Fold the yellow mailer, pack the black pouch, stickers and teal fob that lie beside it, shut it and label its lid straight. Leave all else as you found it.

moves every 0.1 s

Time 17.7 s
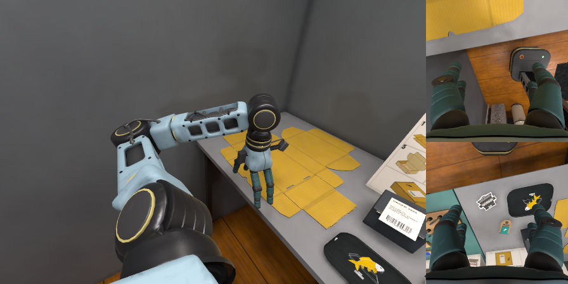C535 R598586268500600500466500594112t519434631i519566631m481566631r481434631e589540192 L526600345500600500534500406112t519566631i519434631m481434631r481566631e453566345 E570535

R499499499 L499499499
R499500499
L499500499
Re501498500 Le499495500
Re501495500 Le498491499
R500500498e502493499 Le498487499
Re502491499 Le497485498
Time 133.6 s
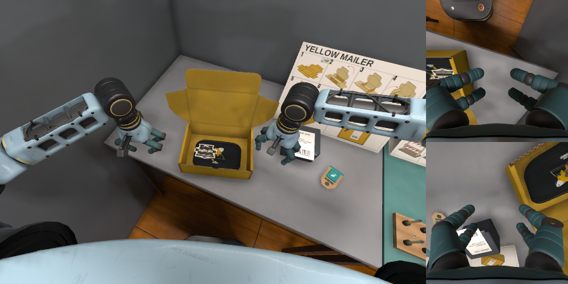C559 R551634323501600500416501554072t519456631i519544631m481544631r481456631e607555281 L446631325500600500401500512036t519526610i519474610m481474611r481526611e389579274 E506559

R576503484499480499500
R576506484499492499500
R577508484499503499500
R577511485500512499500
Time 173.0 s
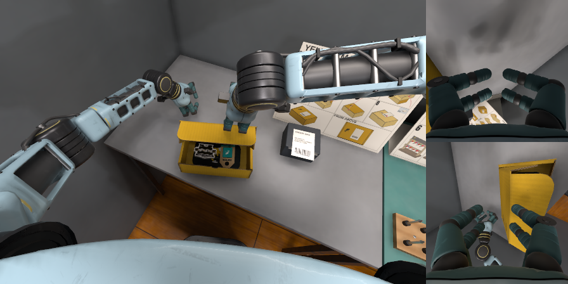C559 R512595331498587550486549414046t519469631i519531631m481531631r481469631e591533291 L483646385542582538492461592014t519515609i519485609m481484609r481515609e422584298 E506559

R453503483500498488500e437492522 L562510493507512506500
R471502489 L558510491506512506500
R486501493500499496500 L551511487505510505500
L535512481504507504500
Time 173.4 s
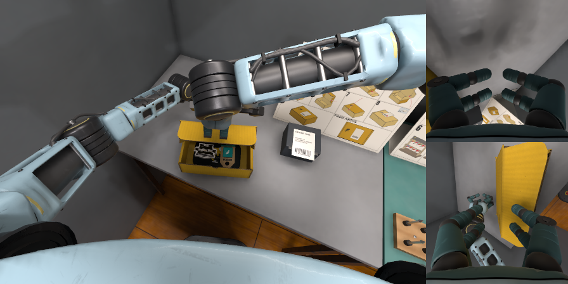C559 R502595327505587550492550414046t519469631i519531631m481531631r481469631e575530297 L500649383541583538506456590014t519515609i519485609m481484609r481515609e434585300 E506559

L520512479
L507509483
hold
hold
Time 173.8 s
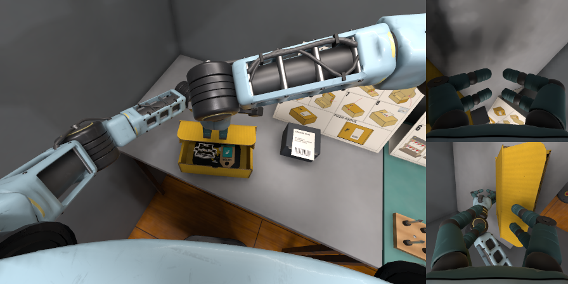C559 R502595327505587550492550414046t519469631i519531631m481531631r481469631e574530297 L503652379541583539508455589014t519515609i519485609m481484609r481515609e434587299 E506559

hold
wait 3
R500499499
L501498498
R501499499 L501497498
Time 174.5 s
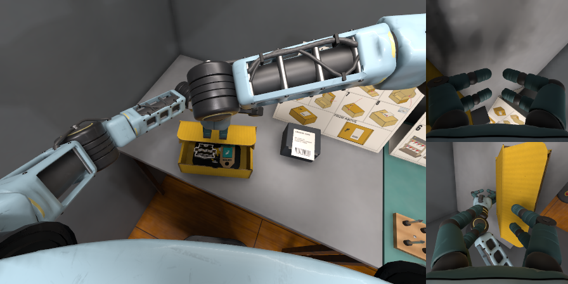C559 R502595327505587550492550414046t519469631i519531631m481531631r481469631e574530297 L503652378541583538508455589014t519515609i519485609m481484609r481515609e434587299 E506559

hold
hold
hold
R500511495 L500499497
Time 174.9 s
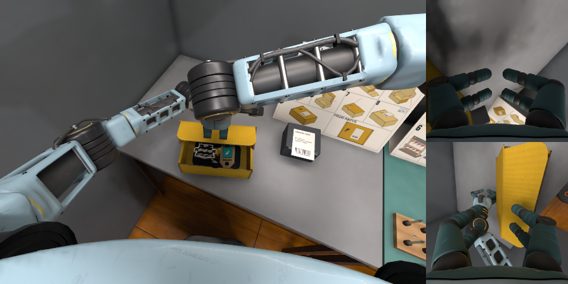C559 R502595327505587550492550414046t519469631i519531631m481531631r481469631e574530297 L503652378541583538508455589014t519515609i519485609m481484609r481515609e434587299 E506559

R499522492 L500499497500501500500
R499534489
R499540488
R499543489
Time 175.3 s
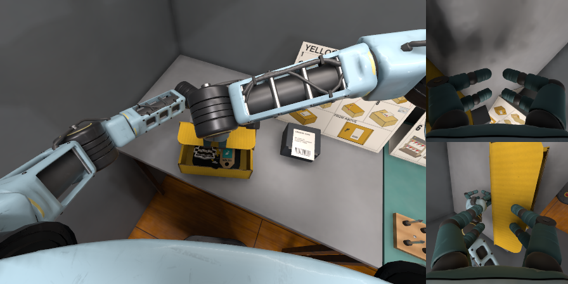C559 R502605325505587550492550414045t519469631i519531631m481531631r481469631e573534298 L503652378541583538509455589014t519515609i519485609m481484609r481515609e434587299 E506559

R499544490
R500545494
R500545498
R500545499
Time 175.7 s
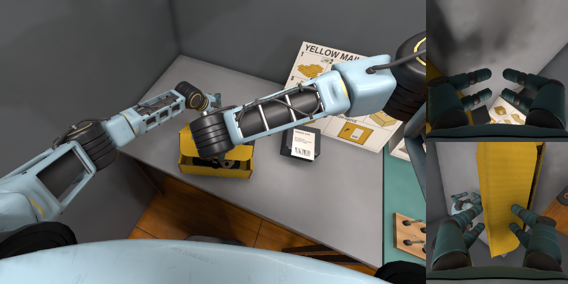C559 R502619323505587550492550414046t519469631i519531631m481531631r481469631e570541300 L503652378541583538509455589014t519515609i519485609m481484609r481515609e434587299 E506559

R500544497
R500541495
R500538493498500501500e492518501
R500531493492500501500e497515500
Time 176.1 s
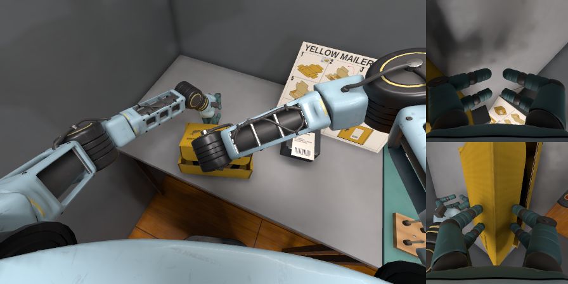C559 R502631322504587549492549413047t519469631i519532631m481532631r481469631e567548301 L503652378541583538509455589014t519515609i519485609m481485609r481515609e434587299 E506559

R500523493486500502500
R500515495480501502500i500499499
R500510496477500502500i500497499
R500508497474500503500m500497500
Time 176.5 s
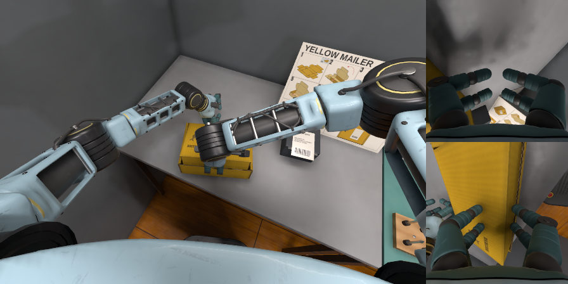C559 R502637320504595531491531405046t519469631i519532631m481532631r481469631e568552300 L503652378542583538509455589014t519515609i519485609m481485609r481515609e434587299 E506559

R500507497474500503500i500499500m500499500
R500508497474500504500
R500509498474500503500
R500510498477500503500r500501499
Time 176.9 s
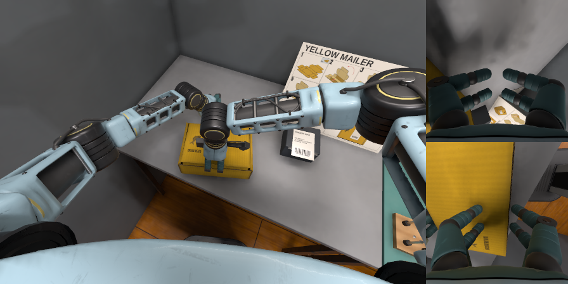C559 R502640319501600504491504401046t519469631i519531631m481531631r481468631e570555299 L503652378541583538509455589014t519515609i519485609m481484609r481515609e434587299 E506559

R500511498482500503500r500502499
R500508498488500502500
Rr500501500
R500502499t500501499
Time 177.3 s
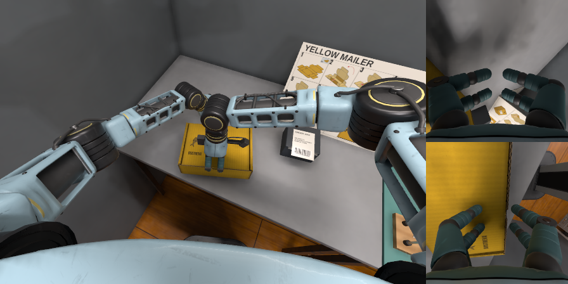C559 R502642318499600491491491401047t519468631i519531631m481531631r481470631e569559299 L503652378542583538509455589014t519515609i519485609m481484609r481515609e434587299 E506559

hold
Rr500499500
Rt500502500
Rr500499501
hold
R500499498501500500500t500500501m500499500
R500488496506500500500t500504500i500493499m500492499r500507499
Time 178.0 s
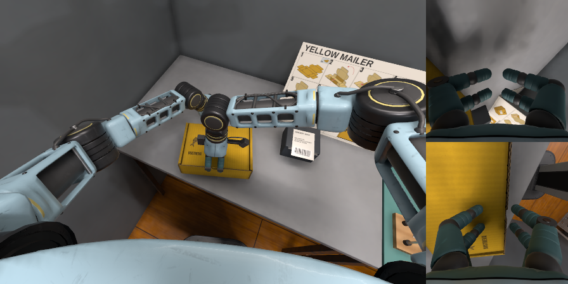C559 R501642318499600491491491401045t519470631i519531631m481531631r481469631e569559299 L503652378542583538509455589014t519515609i519485609m481484609r481515609e434587299 E506559

R502477494512500499500t500508499i500486498m500486497r500514498e507478502
R514473492521500497500t500512498i500482496m500482496r500519496
R529476491528500496500t500499501i500503501m500503501r500497501
R543484490533500496500t500495501m500509502
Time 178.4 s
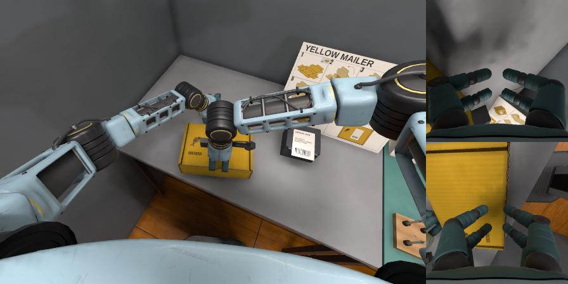C559 R506635317502599513491513401028t519476631i519521630m481520630r481480630e574552299 L503652378542583538509455589014t519515609i519485609m481484609r481515609e434587299 E506559

R551488490536500497500
R554492489536500497500
R555493489537500497500
R557496489536501496500
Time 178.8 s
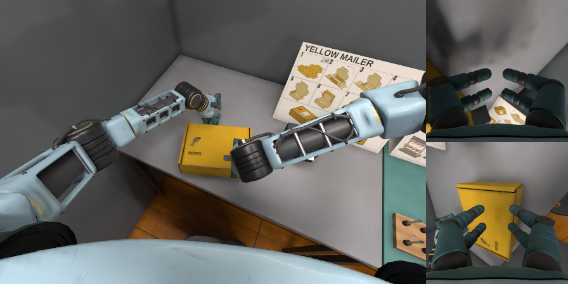C559 R523632315505587549492550414040t519472631i519528631m481528631r481472631e584546296 L503652378542583538509455589014t519515609i519485609m481484609r481515609e434587299 E506559

R559499489536502496500e533520484
R562504490534504496500e541538475
R564510490531506495500e546550466
R566515490529508495500e547553457
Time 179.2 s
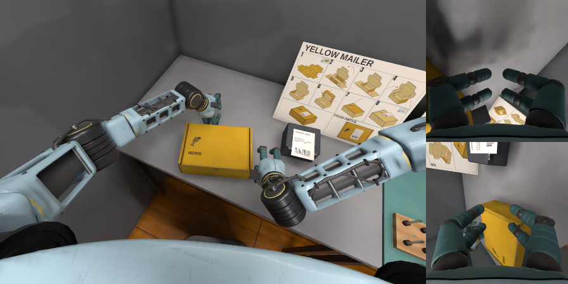C559 R541633314510565576491576436041t519472631i519528631m481528631r481472631e596554290 L503652378541583538509455589014t519515609i519485609m481484609r481515609e434587299 E506559

R568518490527509494500e545549450
R569520490526510494500e541544445
R567520490524509494500e536537443
R559518490521508494500e527529450
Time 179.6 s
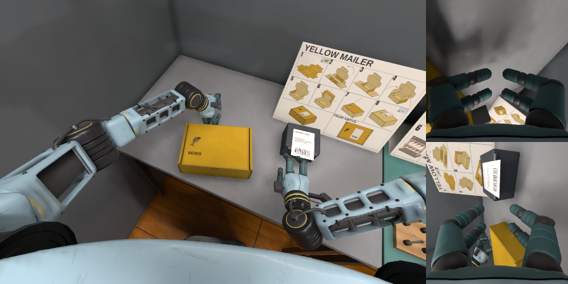C559 R562638312521542588490591459041t519472631i519528631m481528631r481472631e609568274 L503652378541583538509455589014t519515609i519485609m481484609r481515609e433587299 E506559

R549515492517506495500e518522460
R532510494512504496500e510513475
hold
hold
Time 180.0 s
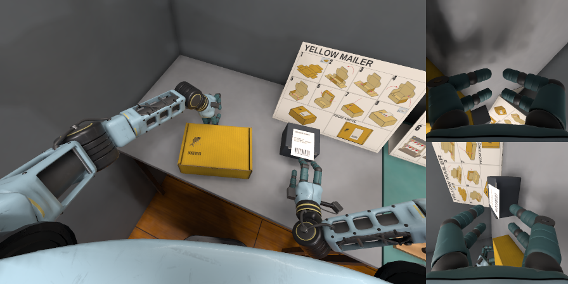C559 R572641311526530592492596472041t519472631i519528631m481528631r481472631e614574264 L503652378541583538509455589014t519515609i519485609m481484609r481515609e433587299 E506559

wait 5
R499500500
hold
hold
hold
R501505508501500500500t500505500i500495500m500495500r500505500e499504499
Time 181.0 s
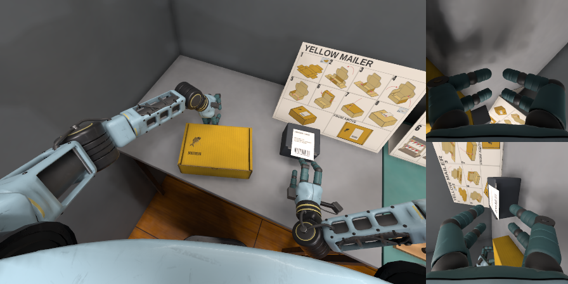C559 R572642311526529592492596472041t519472631i519528631m481528631r481472631e614574264 L503652378541583538509455589014t519515609i519485609m481484609r481515609e434587299 E506559

R503511516503500499500e497509498
R506513525t500505500i500495500m500495500r500505500e497511496
R508512529t500505500i500495500m500495500r500505500e499509494
R508507530501500500500t500505500i500495500m500495500r500505500e501506493
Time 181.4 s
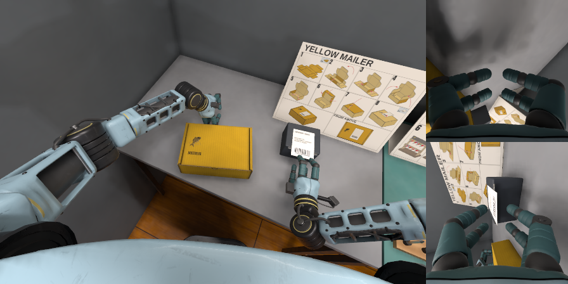C559 R574645317526527593493596474029t519478631i519523631m481523631r481477631e613576263 L503652378541583538509455589014t519515609i519485609m481484609r481515609e433587299 E506559

R508503527t500505500i500495500m500495500r500505500e502503493
R506501518t500505500i500495500m500495500r500505500e502501495
Rt500505500i500495500m500495500r500505500e501501497
R501500503500500500500t500505500i500495500m500495500r500505500
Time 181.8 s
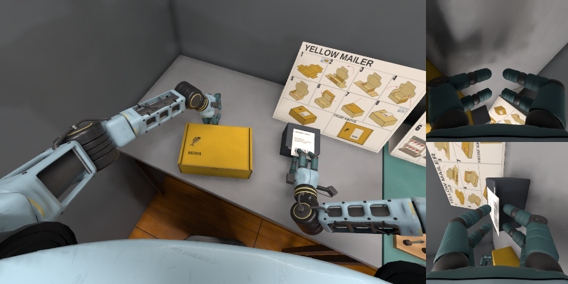C559 R576646324526526593493596475017t519484631i519517631m481517631r481483631e613577261 L503652378541583538509455589014t519515609i519485609m481484609r481515609e433587299 E506559

Rt500505500i500495500m500495500r500505500
R499499500t500505500i500495500m500495500r500505500
Rt500505500i500495500m500495500r500505500
Rt500505500i500495500m500495500r500505500
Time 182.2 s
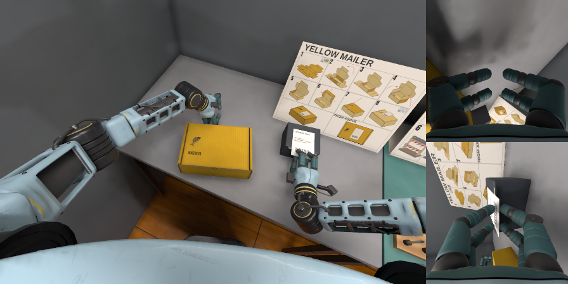C559 R576646324527526593493596475007t519489631i519513631m481512631r481488631e614577261 L503652378541583538509455589014t519515609i519485609m481484609r481515609e433587299 E506559

Rt500505500i500495500m500495500r500505500
Rt500504500i500495500m500495500r500505500
Ri500495500m500495500r500505500
Rt500503499i500495498m500496498r500504498
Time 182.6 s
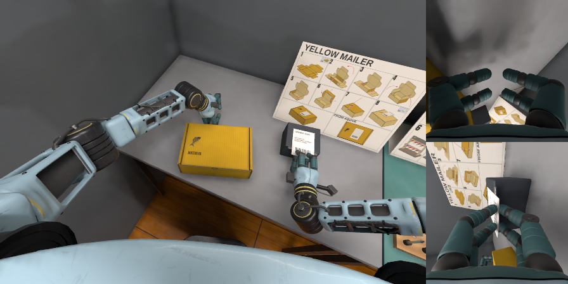C559 R576646324527526593493596475000t519494632i519508632m481508632r481493632e614577261 L503652378541583538509455589014t519515609i519485609m481484609r481515609e433587299 E506559

Rt500506497i500491495m500491495r500509495
R499498498t500508495i500488493m500488493r500512493 Lt500495500i500505500m500505500r500495500
R497494491
R494488482 Lt500495500i500505500m500505500r500495500
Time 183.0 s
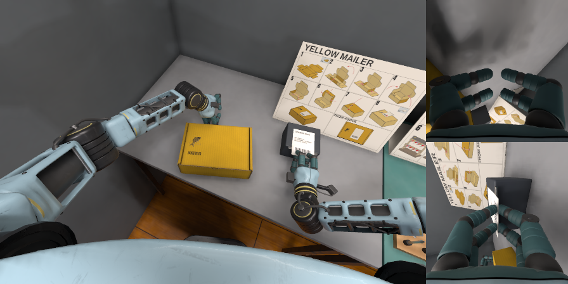C559 R576645324527526593493597475000t519494630i519506631m481506630r481494631e614577261 L503652378541583538509455589008t519512609i519488609m481487609r481512609e433587299 E506559

R490479469m500490495r500510495 Lt500495500i500505500m500505500r500495500
R486470459i500490495 Lt500495500i500505500m500505500r500495500
R479462458e509498480 Lt500495500i500505500m500505500r500495500
R470458462e506504481 L499498500t500499500i500501500m500501500r500499500
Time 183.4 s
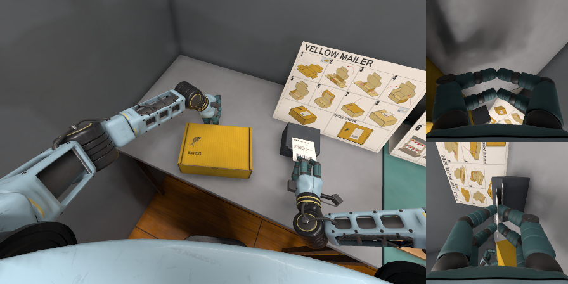C559 R572638314526527593492596474000t519495630i519506630m481506630r481494630e617575257 L503652378541583538509455589000t519506609i519493609m481493609r481507609e433587299 E506559

R456462476500497500500e495514492 L500488503t500498499i500503498m500503498r500497498
R444469492499494500500 L500475505499499500500
R434478507499492500500 L500460499496499501500r500497498
R430485517498490500500 L499451490492498503500
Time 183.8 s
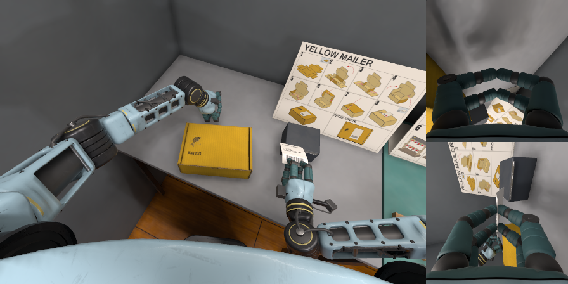C559 R557628310522528593493596473000t519495630i519506630m481506630r481494630e614580257 L503646379541583538508456589000t519506609i519493609m481493609r481506609e432585300 E506559

R428490523498490500500 L499447476488498504500e484479510
R428493524498489500500 L500447464484498506500e486477510
R429494523498491501500 L502452455481499508500
R431496521497492501500 L505460450479499510500
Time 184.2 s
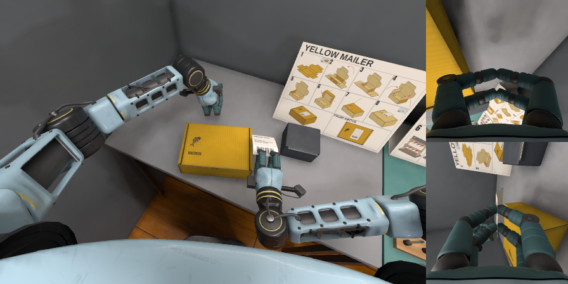C559 R536626317513530595496595470000t519495630i519506630m481506630r481494630e602588267 L503631370536589527508469595000t519506609i519493609m481493609r481506609e428579303 E506559

R433498519497495501500e449518529 L510474447479499512500
R436501516497496501500e447516525 L515488447480499513500
R442502514497498501500 L517498451482499513500
R450502511 L515502458484499512500
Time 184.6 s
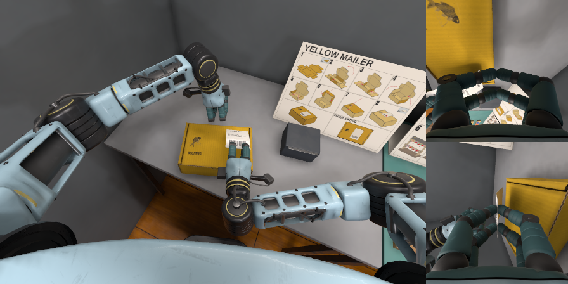C559 R516626322509533594497594467000t519495630i519506630m481506630r481494630e586594275 L507625355525597508509490599000t519506609i519493609m481493609r481506609e432576305 E506559

R466501507 L511502470
L506501482t500499499
L503500491497500502500
hold
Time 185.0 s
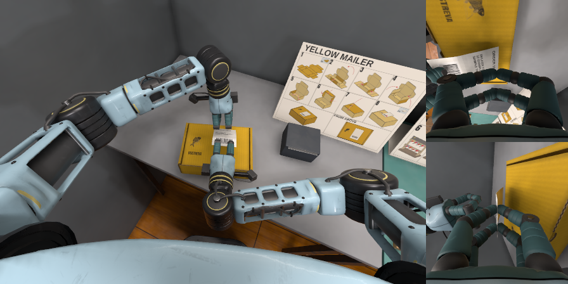C559 R508626324509534594497594466000t519495630i519506630m481506630r481494630e578596277 L510626347518598499509499600000t519506609i519493609m481493609r481506609e436576306 E506559

hold
L500500499r500498499
Lm500502499
hold
Li500502499
L500501499
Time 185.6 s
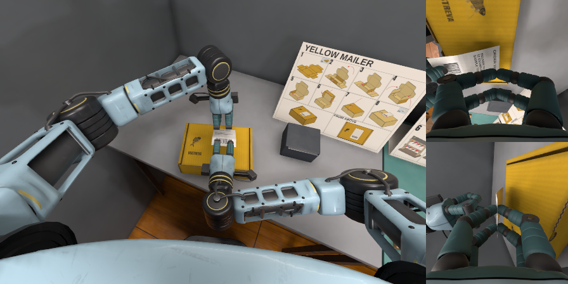C559 R507627324508534594497594466000t519495630i519506630m481506630r481494630e578596277 L510626347517598498509500600000t519506609i519493609m481493609r481506609e436576306 E506559

hold
Li500502498
Lt500500499
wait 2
R500508499499500500500 L499511498500500503500i500501499r500499498
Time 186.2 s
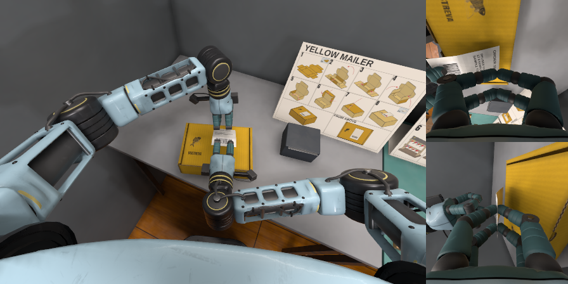C559 R507627324508534594497594466000t519495630i519506630m481506630r481494630e578596277 L510627347517598498509500600000t519507609i519493608m481493609r481506609e436576306 E506559

R500517499497500500500 L499523497501500506500
R500524498492500501500 L499537495501500510500
R500525497487499501500 L500543494501500511500m500501499
R500522497483499502500 L500542493501500511500r500498499
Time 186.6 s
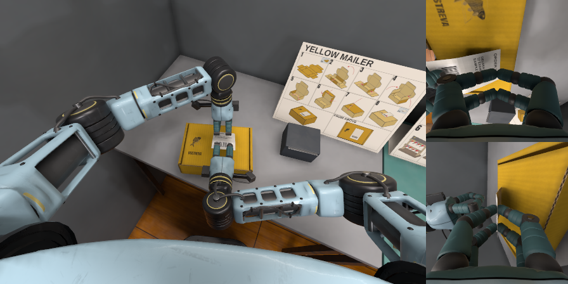C559 R507632324508540591496592460000t519495630i519506630m481506630r481494630e578597276 L509636346510600499509501600000t519507609i519493608m481494609r481507608e440578305 E506559

R500519496482499502500 L499537493502500510500i500502499
R500512497486500501500 L499530494t500499499
R500507497 L499524496501500504500
L499519497
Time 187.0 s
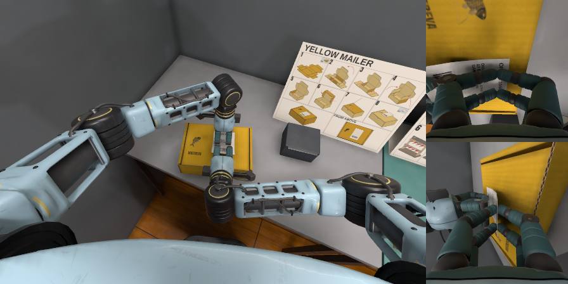C559 R507638323507554584495584446000t519495630i519506630m481506630r481494630e579597275 L509646345501600500509500600000t519507608i519493608m481493609r481507608e445581304 E506559

L499516498
L500513498t500498500i500503499m500503499r500497499
Lt500496499i500505497m500506497r500494497
Lt500495498i500507496m500507496r500493496
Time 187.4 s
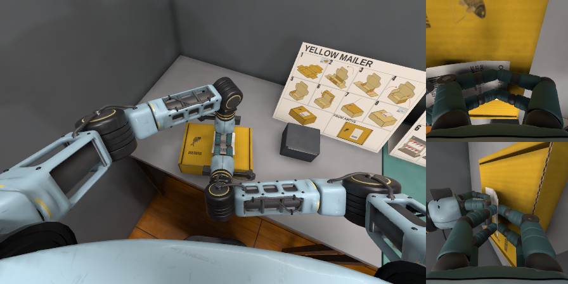C559 R508638324507555583496584446000t519495630i519506630m481506630r481494630e579597276 L509648346501600500509500600000t519506607i519494607m481494607r481506607e446581304 E506559

Lt500495499i500507497r500493497
hold
hold
R500498500499500500500t500503499i500495498m500495498r500505498
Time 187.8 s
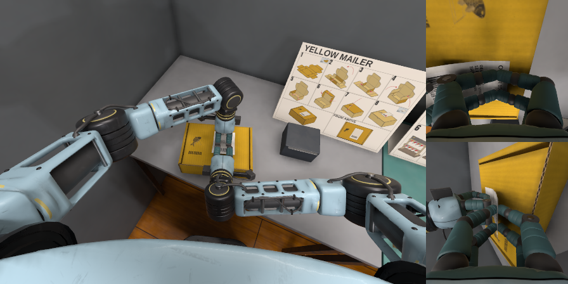C559 R508638324507555583496584446000t519495630i519506630m481506630r481494630e579597276 L509648346500600500509500600000t519505606i519494606m481494606r481505606e446581304 E506559

R500497500498500501500t500501500i500501500m500499500r500499500
R500497500497500501500t500498500i500502500m500502500r500498500
R500497500t500496500i500504500m500504500r500496500
R500498500498500500500t500488500i500511500m500511500r500489500
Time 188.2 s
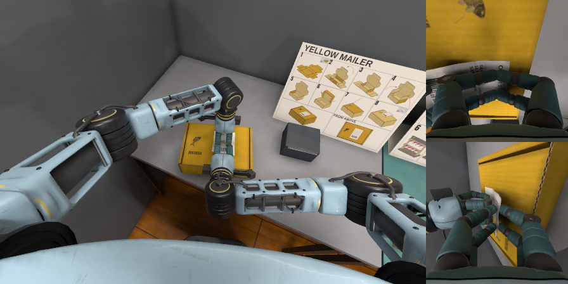C559 R508638324507557582495582443002t519492630i519510631m481509631r481491631e579597277 L509648346500600500509500600000t519505606i519494606m481494606r481505606e446581304 E506559

Ri500512500m500511500
Ri500512499m500508500
Ri500508499
Rt500498500i500505499
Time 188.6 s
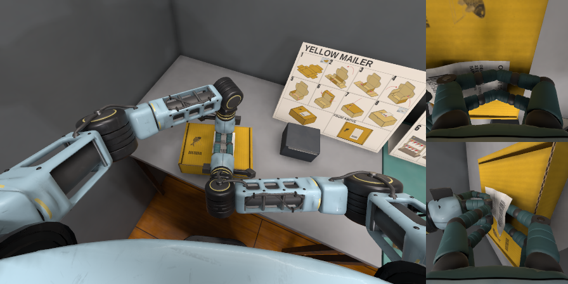C559 R508637324507557582495582443024t519482630i519522631m481518631r481482631e580597277 L509648346500600500509500600000t519505606i519494606m481494606r481505606e447581304 E506559

hold
R501499498
R500499496t500500501i500500499
R500499494i500499500
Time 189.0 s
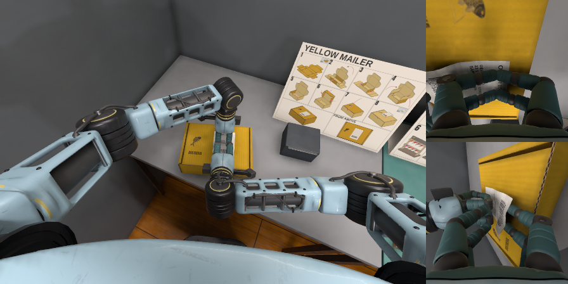C559 R508637324507557582495582443027t519481631i519523631m481519631r481481631e580597277 L509648346500600500509500600000t519505606i519494606m481494606r481505606e446581304 E506559

R500500492i500498500
R500500490i500498500
R500500489i500498500
R501500501 L501500500500500500500
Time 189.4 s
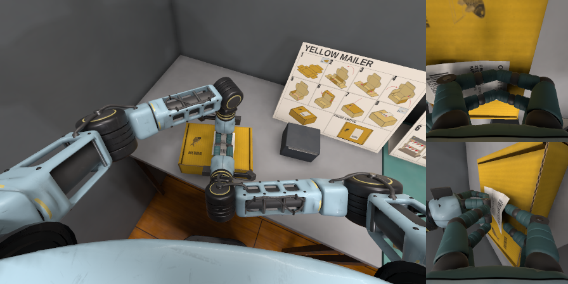C559 R507637322507557582495582443023t519481631i519520631m481519631r481481631e580597276 L509648346500600500509500600000t519505606i519494606m481494606r481505606e446581304 E506559

R501499503i500499499
Ri500499500 Lm500507497
hold
hold
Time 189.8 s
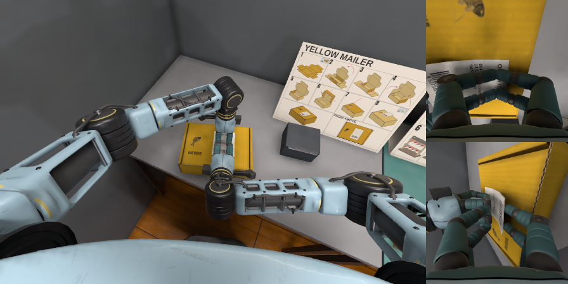C559 R508637323507557582495582443022t519481631i519520631m481519631r481481631e579597276 L509647346500600500509500600000t519505608i519494608m481494608r481505608e446581304 E506559

hold
R500500498
R500500497
R500500495
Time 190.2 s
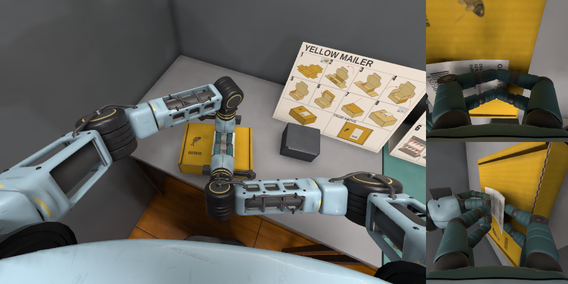C559 R507637323507557582495582443022t519481631i519519631m481519631r481481631e579597276 L509647346500600500509500600000t519505608i519494608m481494608r481505608e446581304 E506559

R500500493
R500500492
R499500492
R499500493
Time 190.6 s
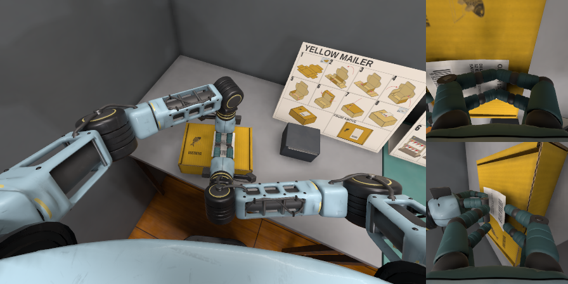C559 R507637320507558582495582443022t519481631i519519631m481519631r481481631e579597275 L509647346500600500509500600000t519505608i519494608m481494608r481505608e446581304 E506559

R499500493
R499500493
R499500493
R500500493
